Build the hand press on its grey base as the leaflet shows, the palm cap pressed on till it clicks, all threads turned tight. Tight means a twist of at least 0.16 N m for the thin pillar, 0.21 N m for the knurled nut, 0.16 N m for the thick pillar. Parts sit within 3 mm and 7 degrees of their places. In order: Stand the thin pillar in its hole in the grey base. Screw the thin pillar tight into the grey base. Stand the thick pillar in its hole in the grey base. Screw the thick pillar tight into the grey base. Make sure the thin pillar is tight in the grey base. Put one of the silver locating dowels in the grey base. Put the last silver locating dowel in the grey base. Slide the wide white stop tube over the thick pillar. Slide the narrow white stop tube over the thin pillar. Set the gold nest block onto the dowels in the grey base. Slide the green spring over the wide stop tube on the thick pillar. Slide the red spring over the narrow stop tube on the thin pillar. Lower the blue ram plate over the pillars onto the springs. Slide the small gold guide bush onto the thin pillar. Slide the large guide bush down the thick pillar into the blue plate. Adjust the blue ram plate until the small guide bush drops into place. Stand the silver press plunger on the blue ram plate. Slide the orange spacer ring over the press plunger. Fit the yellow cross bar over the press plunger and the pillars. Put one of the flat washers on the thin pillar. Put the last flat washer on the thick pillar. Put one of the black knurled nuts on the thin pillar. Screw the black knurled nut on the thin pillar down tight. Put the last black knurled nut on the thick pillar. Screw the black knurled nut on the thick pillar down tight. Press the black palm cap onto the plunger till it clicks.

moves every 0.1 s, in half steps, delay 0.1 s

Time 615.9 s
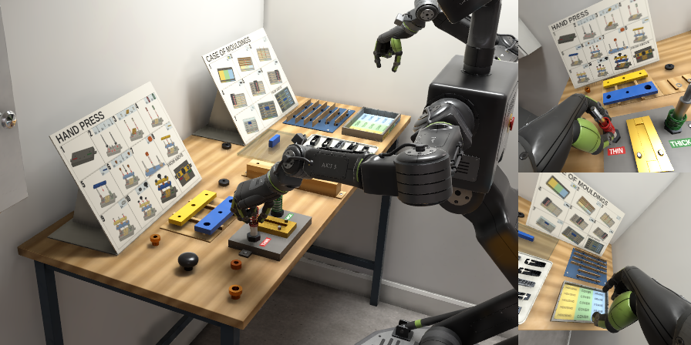C525 R599648757500600499430500571026t515518625i515575626m507544574r490540566l479539560e685634749 L501688582504596529598501481015t515468624i523437625m506439624r490457556l478458551e571623507

L499510498
L499510498
L500512500
L500512500
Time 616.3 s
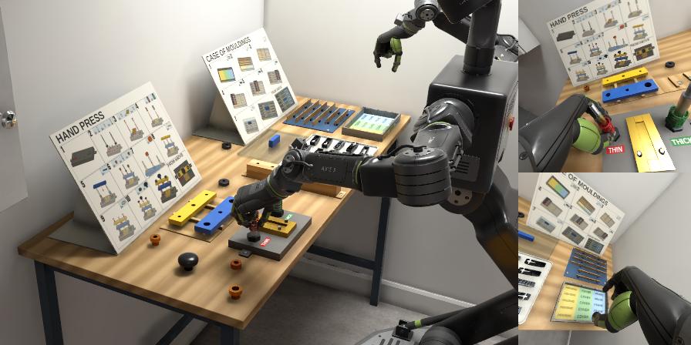C525 R599648757500600499430500571026t515518625i515575626m507544574r490540566l479539560e685634749 L501690582504596529598501481015t515468624i523437625m506439624r490457556l478458551e570623507

L500510500
L498510501
L498510501
L500510500
